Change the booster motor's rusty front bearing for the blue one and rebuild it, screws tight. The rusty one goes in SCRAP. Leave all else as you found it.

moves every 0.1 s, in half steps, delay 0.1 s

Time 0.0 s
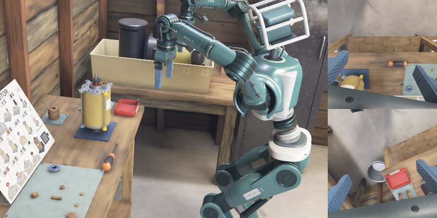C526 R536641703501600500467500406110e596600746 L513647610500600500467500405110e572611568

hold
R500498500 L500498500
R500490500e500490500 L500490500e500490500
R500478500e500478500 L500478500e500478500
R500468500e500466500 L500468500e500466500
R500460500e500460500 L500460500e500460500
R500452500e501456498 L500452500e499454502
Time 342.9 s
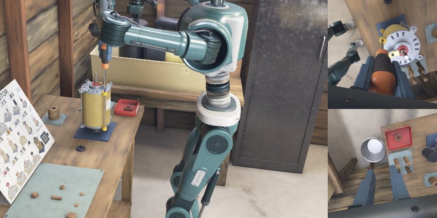C526 R480636733500600500489500401025e538592779 L455641645501600501429500571029e471590572

L498506501499622502500
L498506501500622500500
L498506501500622500500e498514499
L500506500499622502500
L500506500499622502500e499506502
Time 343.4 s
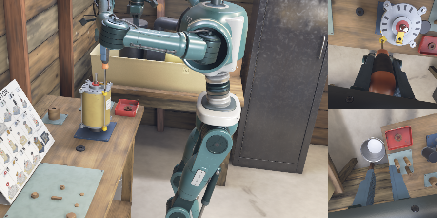C526 R480636734500600500489500401025e538592779 L455641646501600500529500596029e471593573

L500506500500614500500
L498506499500572500500
L500506500500530500500
hold
hold
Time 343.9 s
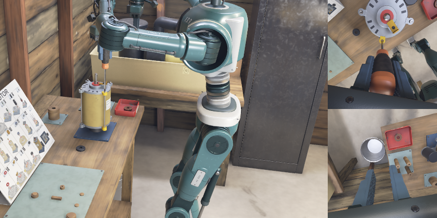C526 R480636734499600500489500401025e538592779 L455641646501600500581500559029e470594573

L498496499
L498484499500494500500
L498474499500452500500
L501472498500408500500e504474501
L501474498500386500500e505472497
L500476500500380500500e505474497
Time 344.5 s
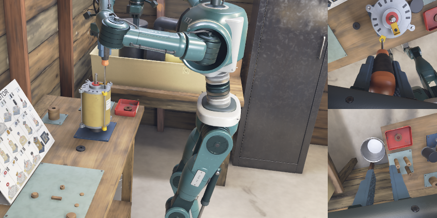C526 R480636734500600500489500401025e538592779 L454637646501600500558500582029e471591573

L501476504502378501500e503478503
L501474511500378500500e504476507
L503478518500380500500e504472516
L506484523500380500500e505470520
L506490529500380500500e503474526
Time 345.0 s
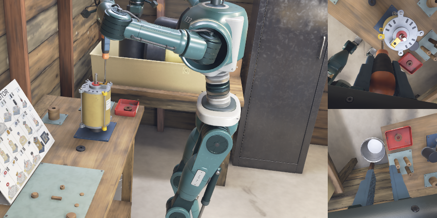C526 R480636734500600500489500401025e538592779 L455630648500600501453500588029e472585575

L505496533500378500500e502478530
L506500539502380501500e501482534
L506500539502380501500e504478537
L507500541502380499500e506476539
L507500541501378498500e508474540
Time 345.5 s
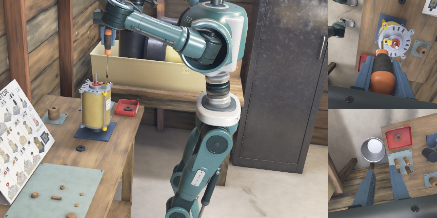C526 R480636734500600500489500401025e538592779 L456629657499600501400499499029e473578583

L508500540500378500500
L506500537500380500500
L505502533502380501500
L503506528502378501500e512478530
L502510521500378500500e513476527
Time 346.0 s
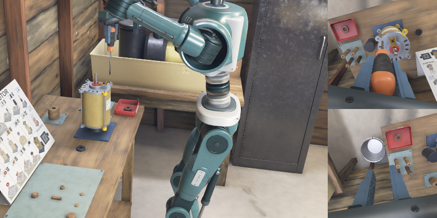C526 R480636734500600500489500401025e538592779 L457629667499600500455500410029e474573593

L502510515500378500500e512478522
L502510509500380500500e511482513
L499510502500380500500e512480510
L500512500500380500500e512480508
L500510500500386500500e512480508
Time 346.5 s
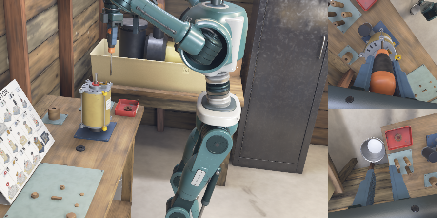C526 R480636734500600500489500401025e538592779 L458632670500600499560499420029e477568599

L500506500500428500500e509486505
L498502501502472501500
L500500500
L500498500499500502500
hold
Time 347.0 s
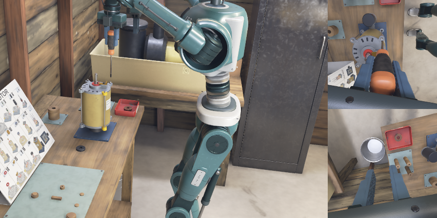C526 R480636734500600500489500401025e538592779 L458634670500600500593500462029e479565600

L500502500
L498514499
L496528499
L496528501
L498520499
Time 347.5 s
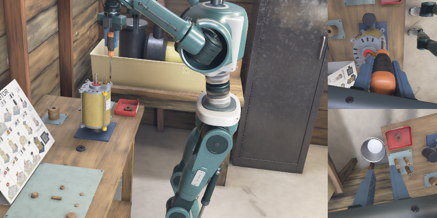C526 R480636734500600500489500401025e538592779 L457636670500600499593500462029e479566600

L500516500
L500514500500508500500
L500512500500548500500
L500512500501592498500e488524492
L501512498499616498500e486528492
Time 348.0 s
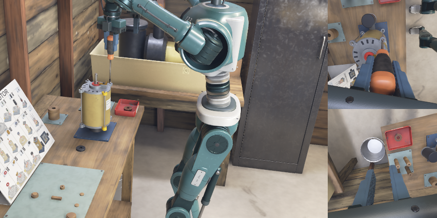C526 R480636733499600500489500401025e538592779 L457639670499600499587500450029e477568600

L501512498498622499500e486528492
L501512498498622499500e486528492
L497510497500622500500e487526494
L497508497498622499500e488528492
L499508498498622499500e490526493
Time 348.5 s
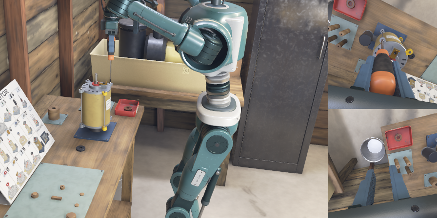C526 R480636734499600500489500401025e538592779 L457640670500600500497500400029e474574598

L499506498499622502500e490524491
L497506497499622502500
L497506497498622499500e492522498
L496506499498622501500
L498506499499622502500
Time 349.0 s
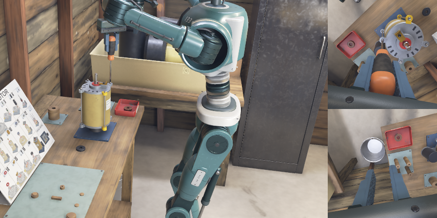C526 R480636733500600500489500401025e538592779 L457640670500600501410500457029e472580596

L496506499499622502500e494518498
L496506499499620502500
L496506499499620502500
L496506499499622502500e496516501
L496506499499622502500
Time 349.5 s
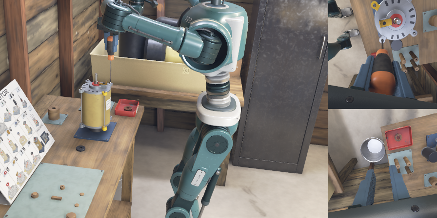C526 R480636734500600500489500401025e538592779 L457640670500600501420500561029e470586596

L496506499499622502500e498512501
L496506499499622502500
L496506501499622502500
L498506501499622502500e498512501
L498506499499622502500
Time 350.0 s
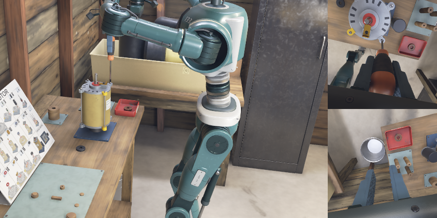C526 R480636734500600500489500401025e538592779 L457640670501600501518499598029e469589596

L498506499499614502500
L498506499499574502500
hold
L498506499499506502500
hold
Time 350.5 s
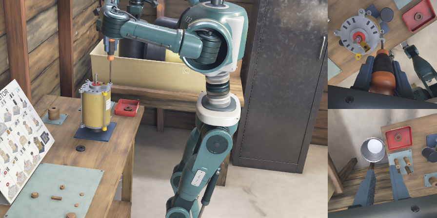C526 R480636734500600500489500401025e538592779 L457640670501600500581499559029e469592597

hold
L498494499e502488501
L498486499499492502500
L498486499499452502500
L500492500500408500500
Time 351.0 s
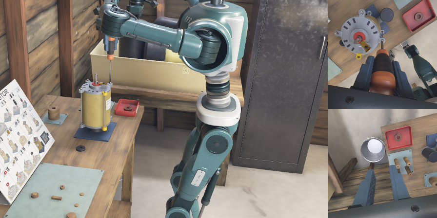C526 R480636734500600500489500401025e538592779 L457639670501600500580500560029e469590597

L501498498500384500500e502486499
L501500498500382500500
L501500498500382500500e504486495
L500500500500382500500
L500500500500380500500e505482497
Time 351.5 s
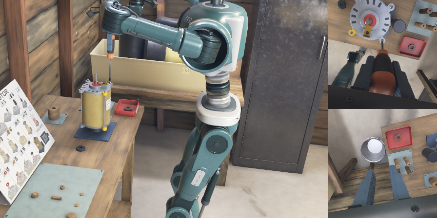C526 R480636734500600500489500401025e538592779 L457638670500600500497500600029e470587596

L502500501502380501500
L501498498502380501500
L502500499501380498500e505484497
L500500500501380498500
L499498502500380500500e508478502
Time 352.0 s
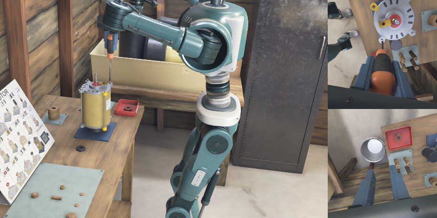C526 R480636734500600500489500401025e538592779 L457638670500600501410500544029e471583596

L502500501500380500500
L502500501500382500500
L500500500500380500500e507478504
L500500500500380500500
L502500501500382500500e511474505
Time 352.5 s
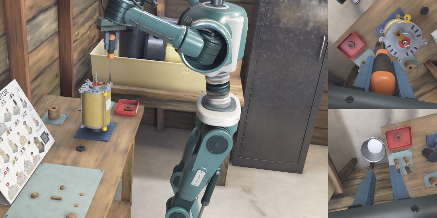C526 R480636734500600500489500401025e538592779 L457638670500600500420500440029e473578597

L501502502502380501500
L499502502502380501500
L500502500500382500500e510478507
L498502499500382500500
L498502499500388500500e514474510
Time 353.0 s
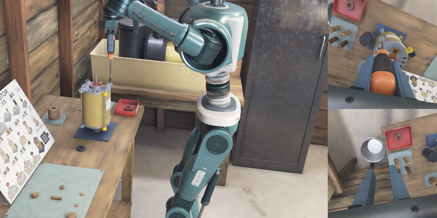C526 R480636734500600500489500401025e538592779 L457639670500600500515500401029e475572598

L500508500500428500500
L500512500500480500500
L500514500500544500500
L500514500500594500500
L500514500500618500500e484530489
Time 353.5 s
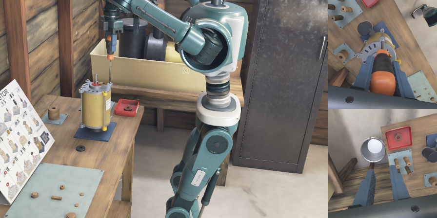C526 R480636733499600500489500401025e538592779 L457639670499600499553500415029e476570600

L501512498501622498500e486528490
L501512498499622498500e488528492
L497508497500622500500e490526493
L499506498499622502500e490524493
L499506498499622502500
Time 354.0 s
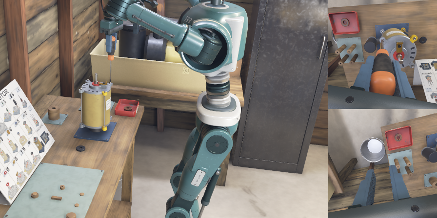C526 R480636734500600500489500401025e538592779 L457640670500600500452500412029e473576597

L497506497499622502500e491524495
L496506499498622499500
L496506499498622501500e494520500
L498506499499622502500
L497506497499622502500e495518496
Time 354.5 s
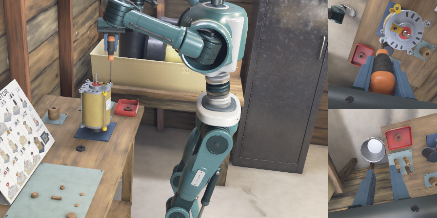C526 R480636734500600500489500401025e538592779 L457640670500600501400500502029e471582596

L496506499499622502500
L496506499499622502500e496516501
L496506499499622502500
L496506499499622502500
L496506499499622502500e496516501
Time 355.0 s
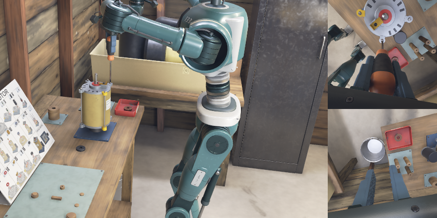C526 R480636734500600500489500401025e538592779 L457640670501600501455500589029e470586596

L498506499499622502500
L498506499499622502500e498508506
L498506501499622502500
L498506501499614502500
L498506499499574502500
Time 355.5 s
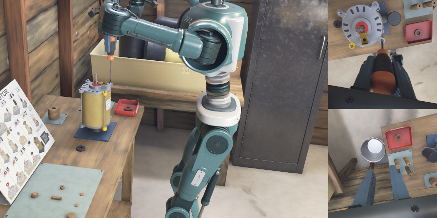C526 R480636734500600500489500401025e538592779 L457640670501600500558499581029e469589596

hold
hold
L498506499499502502500
L498504499
L498494499
L496486499499494502500
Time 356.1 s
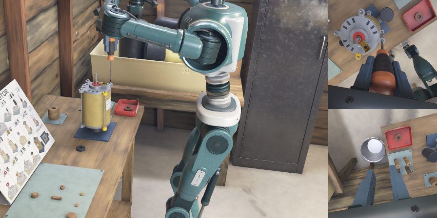C526 R480636734500600500489500401025e538592779 L457640670501600500581499558029e469591597

L496486499499452502500e503484497
L500492500500408500500e503484497
L502498499500386500500e503484497
L501500498500382500500
L500500500500382500500e504488495
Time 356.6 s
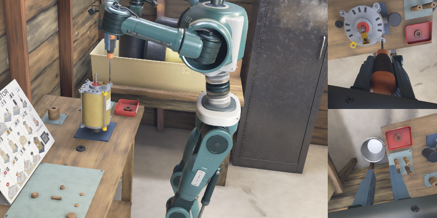C526 R480636734500600500489500401025e538592779 L457638670500600500539500592029e470588597

L500500500501380498500
L501500498502380501500e504480499
L501500498500380500500
L502500499500380500500
L502500501500382500500e504486501
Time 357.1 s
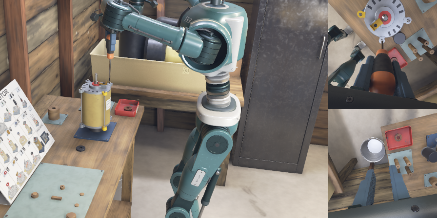C526 R480636734500600500489500401025e538592779 L457638670500600500436500577029e471584596

L500500500500382500500
L502498501500380500500e508478502
L500500500500380500500
L502500501502380501500e508476502
L500500500502380501500
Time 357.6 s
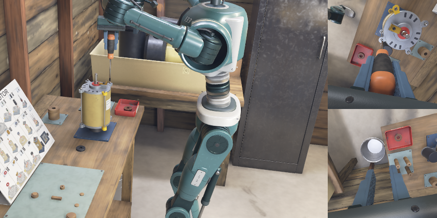C526 R480636734500600500489500401025e538592779 L457638670500600500402500480029e472579596

L502500501500380500500e509478505
L499500502500380500500
L499502502500380500500e510478507
L500502500502382501500
L500502500500382500500e512474508
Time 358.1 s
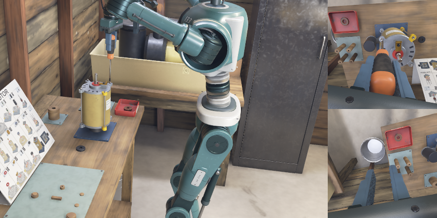C526 R480636734500600500489500401025e538592779 L457639670499600499473499404029e474574598

L500502500500380500500
L499502502500388500500
L500508500502428501500e509486507
L500512500502480501500
L501510498500544500500
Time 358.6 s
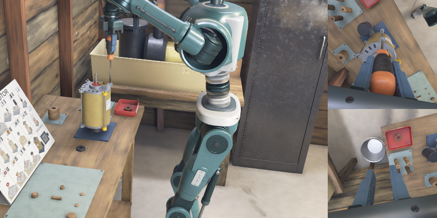C526 R480636734500600500489500401025e538592779 L457640671500600499562500422029e477569600

L499508498498592501500
L499508498498616501500e488526492
L499508498498622499500e488526492
L499508498498622499500e488526492
L499506498498622501500e490524493
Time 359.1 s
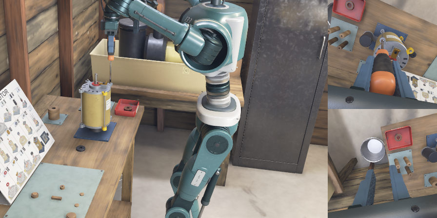C526 R480636734500600500489500401025e538592779 L457640670499600500493500400029e475573598

L499506498499622502500
L497506497498622499500e490526491
L497506497498622499500
L497506497498622501500e492520498
L499506498499622502500
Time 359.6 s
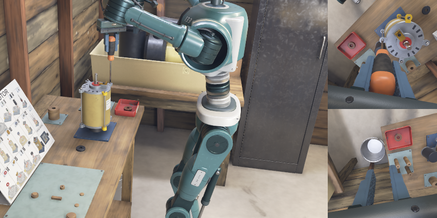C526 R480636734500600500489500401025e538592779 L457640670500600501408500460029e472579596

L496506499499620502500e494518498
L496506499498622501500
L496506499498622501500
L496506499499622502500e496516501
L496506499499622502500
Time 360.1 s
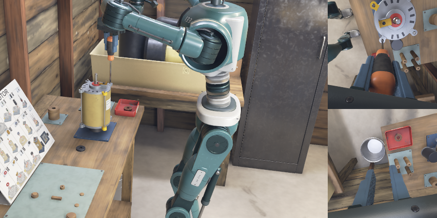C526 R480636734500600500489500401025e538592779 L457640670501600501422500562029e470585596

L498506499499622502500
L498506499499622502500e496518501
L496506499499622502500
L496506499499620502500e497512503
L498506501499622502500
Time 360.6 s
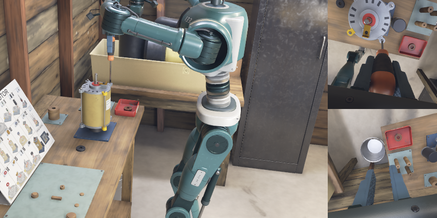C526 R480636734500600500489500401025e538592779 L457640670501600501519499598029e470588596

L498506501499614502500
L498506499499574502500e499504502
hold
L498506499499506502500
hold
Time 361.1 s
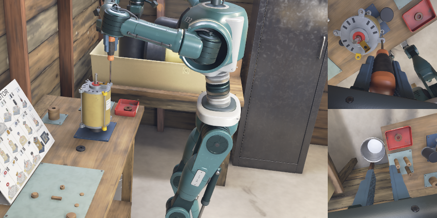C526 R480636734500600500489500401025e538592779 L457640670501600500581499559029e469590597

L498504499
L498494499
L498486499499494502500
L498486499499452502500
L500492500500408500500
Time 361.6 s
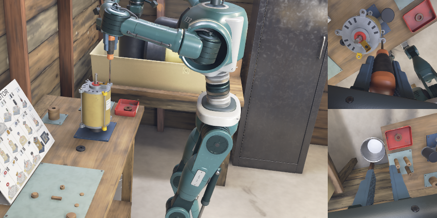C526 R480636734500600500489500401025e538592779 L457639670500600500578500563029e469589597

L501498498500386500500e503486497
L501500498500382500500
L501500498500380500500e503484497
L500500500502380501500
L500500500502380501500e504482499
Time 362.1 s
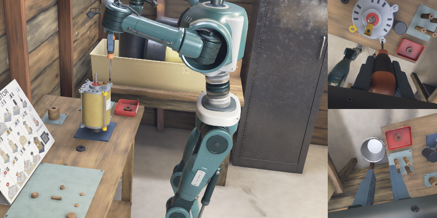C526 R480636734500600500489500401025e538592779 L457638670500600500486500599029e470586596

L501500498500380500500
L500498500501382498500
L500498500500380500500e506480500
L502500501500380500500
L502500501500380500500
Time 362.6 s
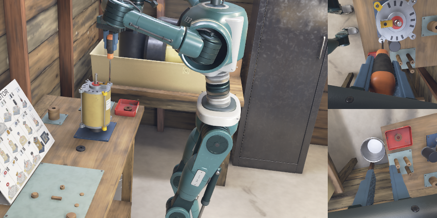C526 R480636734500600500489500401025e538592779 L457638670500600500406500533029e471582596

L502500501500380500500e508480502
L500500500500380500500
L502500501502382501500e510476503
L500502500502382501500
L500500500500380500500e510476507
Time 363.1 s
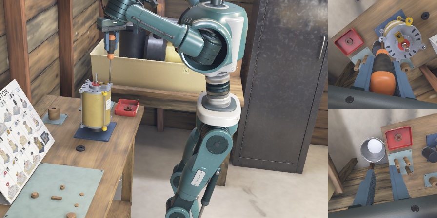C526 R480636734500600500489500401025e538592779 L457639670499600500426499433029e473577597

L499500502500380500500
L499502502500380500500e512476508
L500504500502380501500
L500502500500382500500e514474508
L500502500500390500500
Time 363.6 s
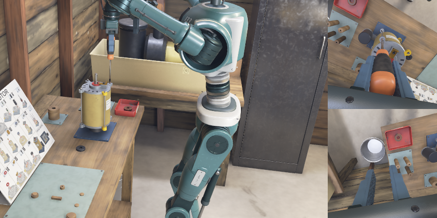C526 R480636734500600500489500401025e538592779 L457639670499600500526500403029e476571599

L500508500500428500500
L500514500500480500500
L500512500500544500500
L500512500500594500500e488522492
L501512498500618500500e486526490
